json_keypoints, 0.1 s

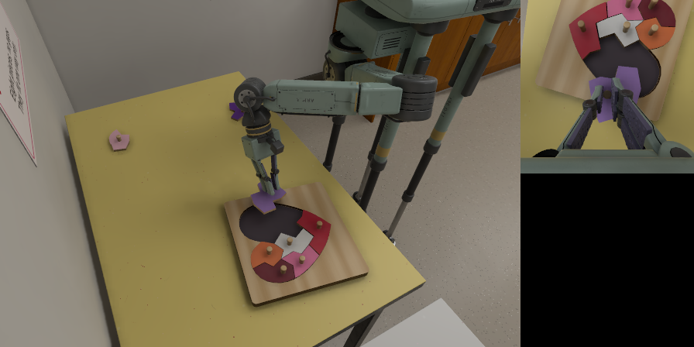R 579 263 83, -9 40 -91, 98 21 0, 12. Base. Camera 846 837 794, -26 -64 -73, -93 36 2
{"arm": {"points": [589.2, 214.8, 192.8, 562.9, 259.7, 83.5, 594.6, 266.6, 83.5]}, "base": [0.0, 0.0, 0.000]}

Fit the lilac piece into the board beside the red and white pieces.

{"arm": {"points": [585.9, 261.5, 182.6, 553.0, 299.8, 73.2, 570.4, 309.6, 73.3]}}
